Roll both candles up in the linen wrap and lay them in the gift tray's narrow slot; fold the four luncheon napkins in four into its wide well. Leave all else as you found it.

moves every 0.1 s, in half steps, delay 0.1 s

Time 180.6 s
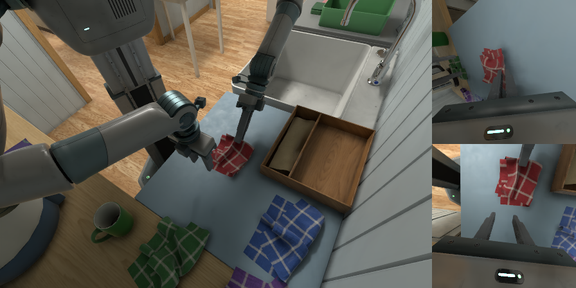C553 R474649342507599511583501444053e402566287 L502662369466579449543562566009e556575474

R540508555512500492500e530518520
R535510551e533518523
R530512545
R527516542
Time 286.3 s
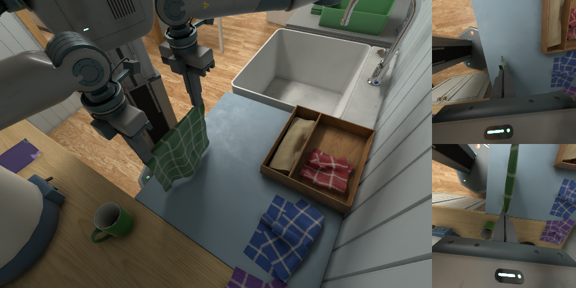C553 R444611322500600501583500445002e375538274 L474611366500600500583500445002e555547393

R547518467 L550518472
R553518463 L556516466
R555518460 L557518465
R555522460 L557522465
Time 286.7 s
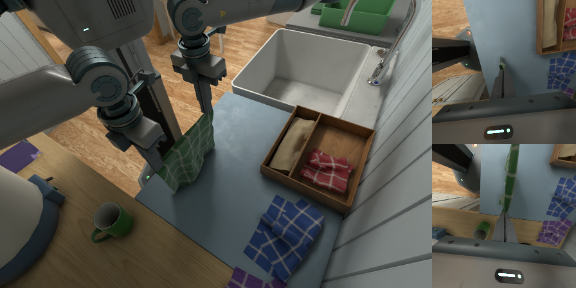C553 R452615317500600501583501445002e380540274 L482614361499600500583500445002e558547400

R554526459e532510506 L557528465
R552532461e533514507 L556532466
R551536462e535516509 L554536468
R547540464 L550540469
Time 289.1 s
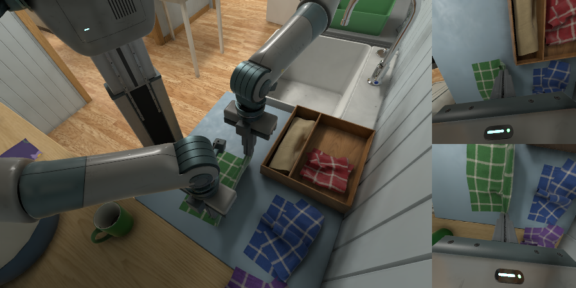C553 R481645298500600501583500445002e399556283 L508644344500600500584500445002e559559409

R442520527 L444518534
R445520527 L447520534
R452524522 L452522528
R457526519 L459526526
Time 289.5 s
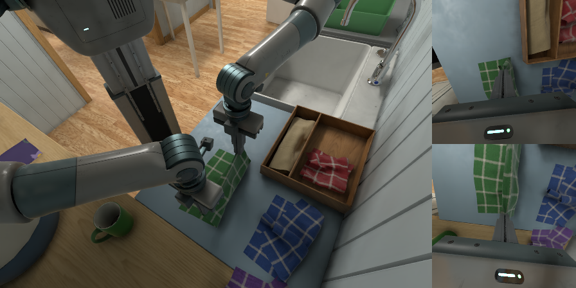C553 R473649303501600500583500445002e393558281 L500647349500600499583499445002e558563408

R459530517 L461532524
R456534520 L457536526
R451536523 L454538529
R451538523 L453540530
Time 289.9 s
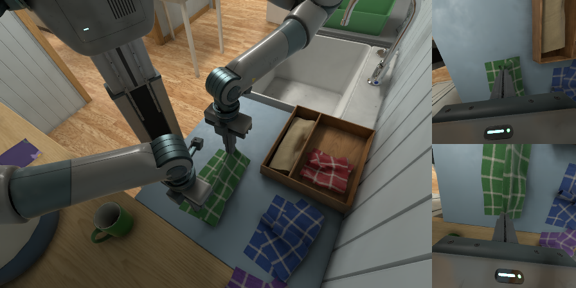C553 R467653307500600501583500445002e388562281 L493653353500600500583500445002e555569407

R454538523 L457542529
R464538517 L465542522e482532493
R474538512 L476538516e487524494
R486534504 L491532508
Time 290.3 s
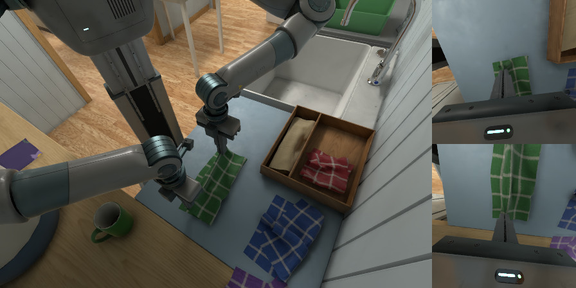C553 R460659310501600501583500445002e384566281 L486659357500600500583500445002e552574406

R496526499 L500526503
R502520494 L507520498
R507518492 L510518495
R509520489 L512518495
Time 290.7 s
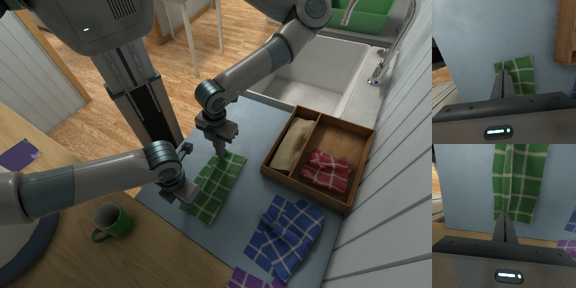C553 R460664311500600501583500445002e385568282 L486664357500600500583500445002e551576407

R510518488 L514518493
R508514491 L512514495
hold
hold
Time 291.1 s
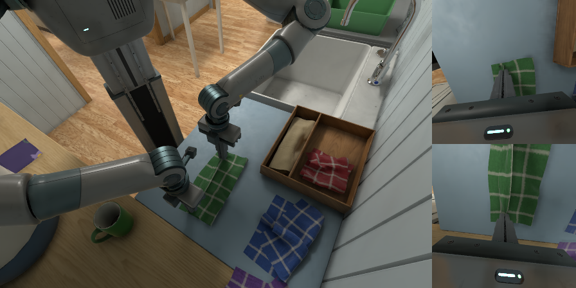C553 R462667309500600501583500445002e386569283 L488666356500600500583500445002e551576407

R497500497
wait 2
R497502497 L500502500
R495506496498500499510 L500506500500500500510
R495506496498500499505 L499508502500500500505
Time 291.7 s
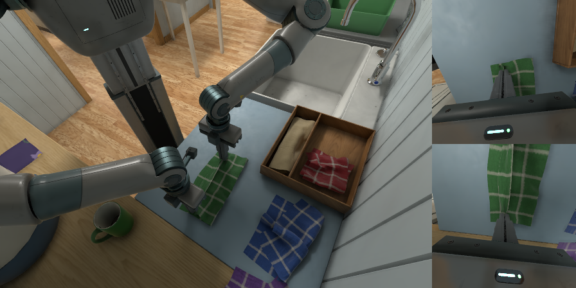C553 R462667309500600501583500445002e386569283 L488667355500600500583500445007e551577407

R496506499500500500506 L497506500500500500497
R496500502 L496502502
R493500505500500500509 L495500503500500500505
R492500506 L493500505
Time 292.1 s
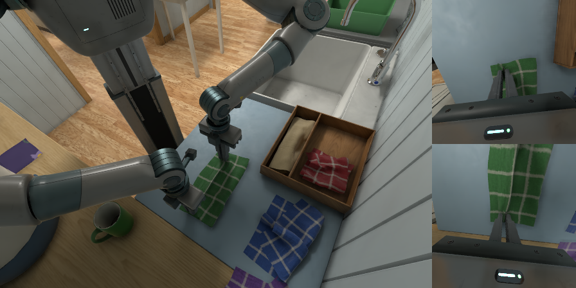C553 R461667309500600501583500445015e386570283 L488668356500600500583500445013e551577407

R492500506500500500505 L490500505500500500504
R489500506 L490500505
R489500506500500500505 L490500505500500500505
R489500506 L492500506
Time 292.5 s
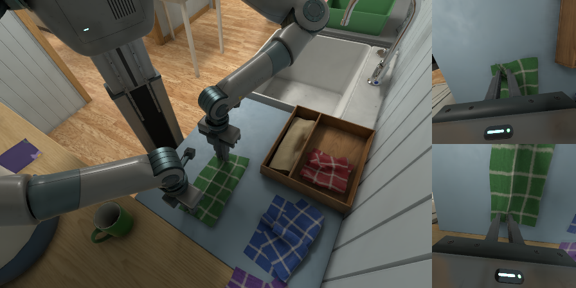C553 R460667310501600501583500445024e385570283 L487667356500600500583500445021e551577407

R492500506500500500505 L492500506500500500504
R492500506
L495500503
R495500503
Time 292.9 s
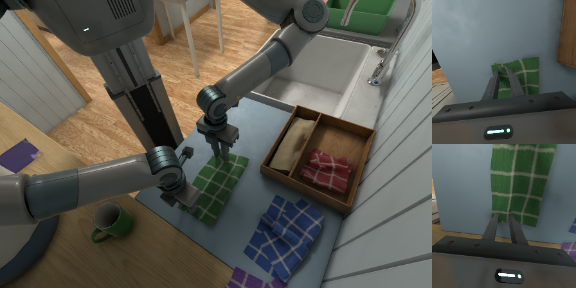C553 R459667310501600501583500445029e384570283 L486667357500600500584500445025e550578407

hold
R497496500 L497494503
R499486502e504486495 L497484503
R499468502 L499468502
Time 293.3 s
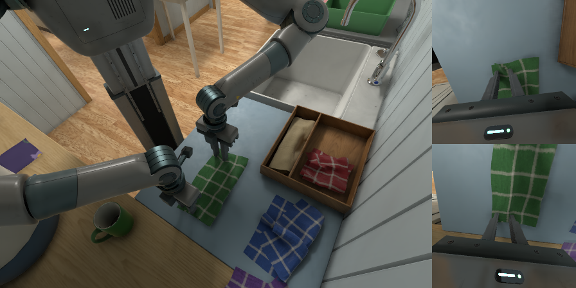C553 R459667311501600501583500445030e384569283 L485667357500600500583500445025e550578407

R499448502 L499448502
R499450502 L499450502
R499468502 L499466502
R499486502
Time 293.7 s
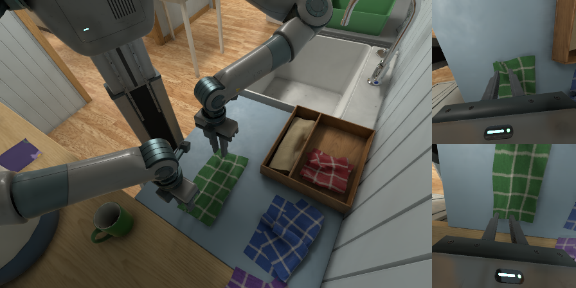C553 R459660311501600500583500445030e383565281 L485660357500600500584500445025e552574407

hold
hold
R499498502
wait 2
L497498500
L496498499
hold
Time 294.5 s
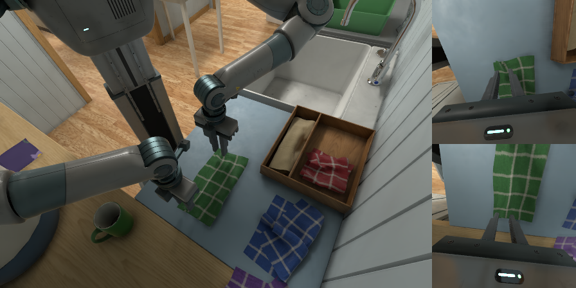C553 R459659311501600501583500445030e383565281 L485659357500600500584500445025e552574406

hold
hold
R499496502 L499498502500498500500
R497488500 L502494501500484500500
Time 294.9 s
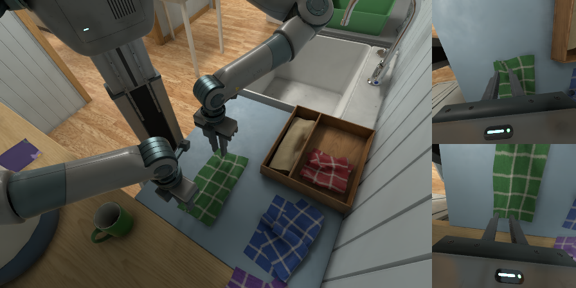C553 R459659310501600501583500445030e383565281 L485659357500600500584500445025e552574406

R497480497 L506488500500470500500
R497474495 L508484499500458500500
R497472495 L510484501500452500500e503500508
R497472495 L510486501500450500500
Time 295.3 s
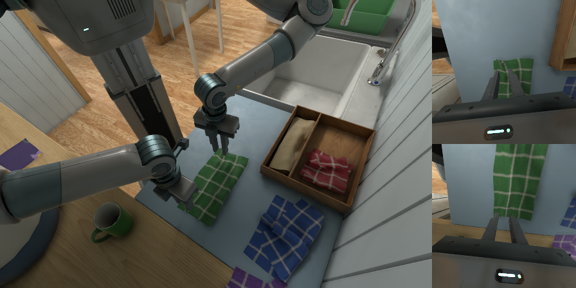C553 R458656310501600501583500445030e383563280 L486657357500600500593500464025e552575408

R497472495 L510488498500450500500
R498474493 L508490499500452500500
R498476493 L508494499500452500500
R498476493 L508496499500452500500
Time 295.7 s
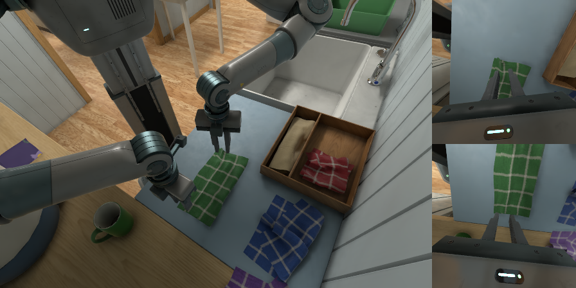C553 R458652308501600501583500445030e382560279 L488656356500600500600500492025e553576410

R498476493 L510498498498452499503
R499476492 L510498498498452499500
R499478492 L510500498500452500504
R499480492 L510500498500452500500
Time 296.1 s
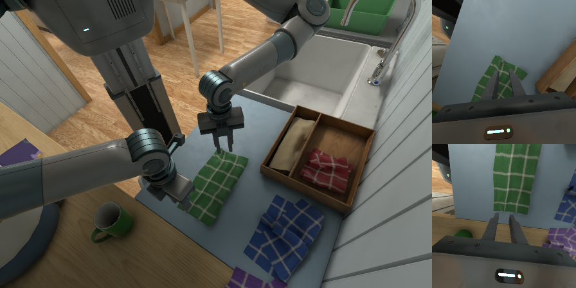C553 R458648307501600501583500445030e381558278 L490656356500600500598500520029e552578412

R499480492 L508502499500452500500
R499480492 L510502498500452500500
R501480490 L510504498500452500503
R501482490 L510506498500452500500e495512509
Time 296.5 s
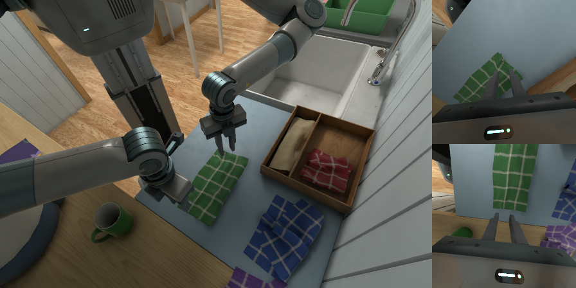C553 R458645305501600501583500445030e380556277 L492656355500600500588500547032e552581415

R502482489 L508506499500452500500e496510507
R502484489 L508508499500452500500
R502484489 L508510499500452500500
R502484489 L510512498498452499500
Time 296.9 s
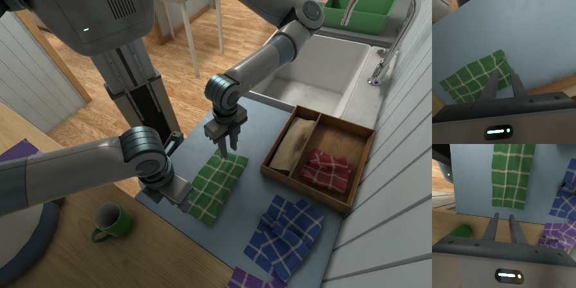C553 R459642303501600501583500445030e380554277 L494658355500600500572500570032e551583417

R502486489 L510512498498454499503
R502490491 L506510500500468500500
hold
hold
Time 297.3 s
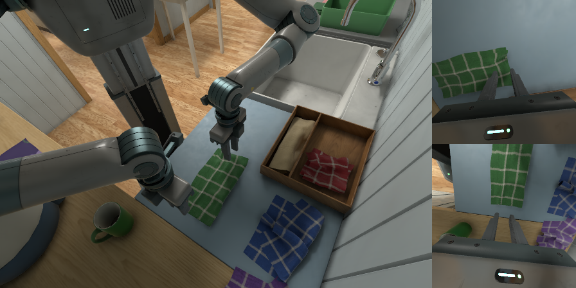C553 R460641301501600501583500445030e380553277 L495660354500600500556500583035e550586419

hold
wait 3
L496512505498498499505
L493526505497494500510
L493534505496492502500
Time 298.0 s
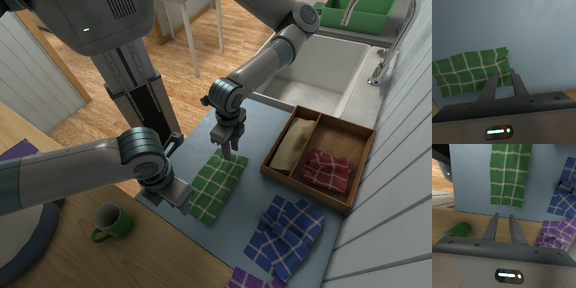C553 R460641301501600501583500445030e380553277 L495661354500600500555500584045e549587419

L495532503496492502500
L497526503
L499522502499496502500
L500516500
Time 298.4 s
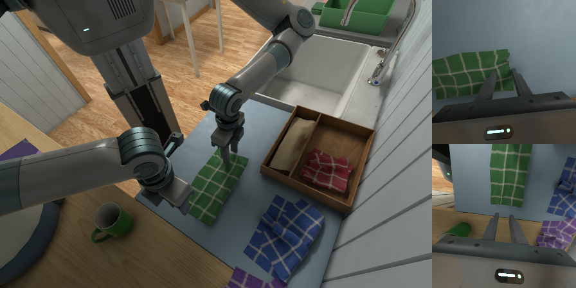C553 R460641301501600501583500445030e380553277 L494666355499600498551502586045e548590422

L499514502
L499508502
hold
hold
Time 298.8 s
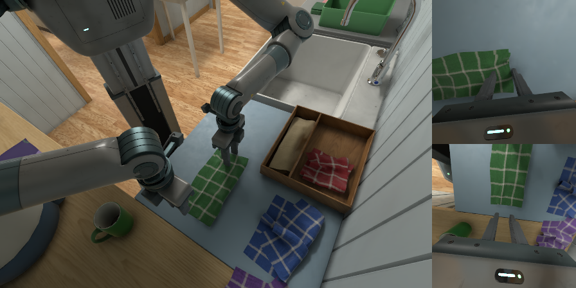C553 R460641301501600501583500445030e380553277 L494668355499600498551503586045e548590422

hold
L496506499500500500493
L494506495500500500490
L492506493
L492506493500500500494
